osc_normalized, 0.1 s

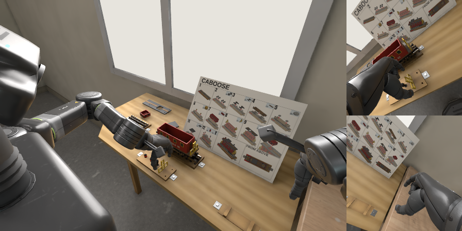R 444 -327 197, 0 0 -100, 100 0 0, 41, tips 15 8 124, 15 85 125, 7 43 74, -10 40 66, -22 39 60. L 378 69 59, 0 1 -100, -100 0 0, 42, tips 15 -7 125, 15 -86 126, 6 -44 74, -10 -40 66, -22 -39 60. Base. Camera 57 -278 586, 62 54 -56, 64 -77 -3

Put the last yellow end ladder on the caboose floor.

[0.000, 0.000, 0.000, 0.000, 0.000, 0.000, 0.14, 0.000, 0.000, 0.000, 0.000, 0.000, 0.000, 0.000, 0.000, 0.000, 0.000, 0.000, 0.000, 0.000, 0.000, 0.000, 0.001, 0.000, -0.035, 0.000, 0.000, 0.000, 0.11, 0.000, -0.007, 0.000, 0.000, 0.000, 0.000, 0.000, 0.000, 0.000, 0.000, 0.000, 0.000, 0.000, 0.000, 0.000, 0.000, 0.000, 0.000]
